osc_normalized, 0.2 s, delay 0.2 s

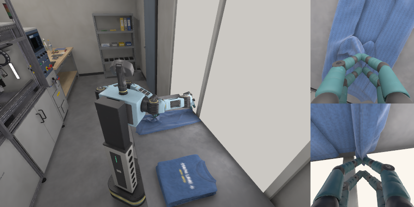R 648 -466 894, 41 -29 -86, 78 61 16, 0, tips 18 -6 131, 19 9 131, -19 6 132, -19 -4 132. L 320 -157 921, 18 -3 -98, -52 -85 -7, 0, tips 19 2 131, 19 -7 133, -19 -7 132, -19 7 132. Base. Camera -704 -573 1810, 77 32 -56, 38 -92 1

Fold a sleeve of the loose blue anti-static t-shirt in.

[0.057, 0.041, 0.067, -0.017, -0.017, 0.004, 1.00, 0.000, 0.000, 0.000, 0.000, 0.000, 0.000, 0.000, 0.000, 0.000, 0.000, 0.000, 0.000, 0.089, 0.067, 0.105, 0.015, 0.029, 0.006, 1.00, 0.000, 0.000, 0.000, 0.000, 0.000, 0.000, 0.000, 0.000, 0.000, 0.000, 0.000, 0.000, 0.000, 0.000, 0.000]
